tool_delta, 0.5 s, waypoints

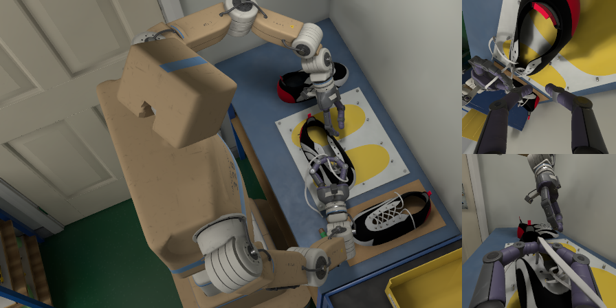R 95 1559 688, -9 -7 99, 100 0 9, 0, tips 0 -8 131, 0 5 131. L 134 1542 771, 26 82 -51, 47 35 81, 20, tips 0 19 146, 0 -18 147. Base. Camera 1660, -11 90 41, 99 12 0

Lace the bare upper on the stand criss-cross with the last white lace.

R492493497503497479500t500506496i500490494 L500500500500500500499t500500500i500499500 B500500500
